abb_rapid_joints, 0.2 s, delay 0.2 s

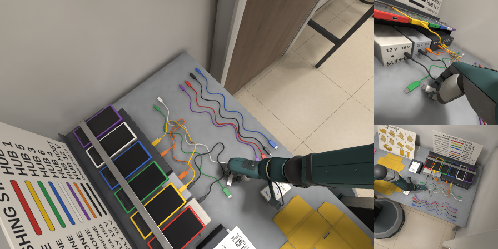R joints -41 72 96 -30 30, 476 404 16, -9 31 -95, 95 31 1, 3, tips 13 33 125, 16 60 126, 7 44 66. Torso joints 815. Base. Camera 521 519 719, 27 -15 -95, -62 -79 -5
MoveAbsJ [-41.2,72.1,96.3,-29.9,29.6], vmax, fine, tool0;
g_MoveTo 3.5;
Set_thumb [13.1,33.5,124.7];
Set_index [16.1,59.9,126.0];
Set_middle [6.5,44.0,66.4];
Set_torso [814.6];
Set_base [0.0,0.0,0.0];

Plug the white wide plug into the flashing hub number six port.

MoveAbsJ [-39.7,77.3,98.7,-47.2,51.9], vmax, fine, tool0;
g_MoveTo 0.0;
Set_thumb [15.5,41.9,122.7];
Set_index [17.0,51.8,123.7];
Set_middle [6.4,44.0,66.3];
